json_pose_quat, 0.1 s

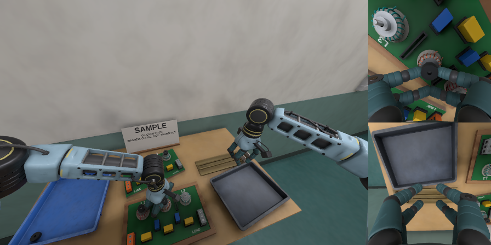R 415 -305 176, 0 0 -100, -9 100 0, 24, tips 19 -20 131, 19 20 131, -19 20 131, -19 -21 131. L 374 35 35, 0 0 -100, -78 62 0, 18, tips 19 17 108, 19 -17 108, -19 -4 107, -19 5 106. Base. Camera 140 -18 588, 80 -15 -58, -19 -98 0
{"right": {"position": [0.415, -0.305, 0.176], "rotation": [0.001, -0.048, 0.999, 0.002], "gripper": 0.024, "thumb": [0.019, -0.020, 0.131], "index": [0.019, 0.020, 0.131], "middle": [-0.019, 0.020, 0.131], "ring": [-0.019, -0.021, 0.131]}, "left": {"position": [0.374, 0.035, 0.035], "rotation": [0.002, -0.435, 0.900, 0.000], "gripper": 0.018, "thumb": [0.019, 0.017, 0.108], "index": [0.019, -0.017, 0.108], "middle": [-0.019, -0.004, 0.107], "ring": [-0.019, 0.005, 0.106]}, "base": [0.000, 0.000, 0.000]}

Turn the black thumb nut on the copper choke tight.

{"right": {"index": [0.019, 0.021, 0.131]}, "left": {"position": [0.375, 0.033, 0.036], "rotation": [0.001, -0.391, 0.921, 0.001], "gripper": 0.003, "thumb": [0.019, 0.003, 0.097], "index": [0.019, 0.003, 0.090], "middle": [-0.019, 0.013, 0.090], "ring": [-0.019, -0.012, 0.089]}}
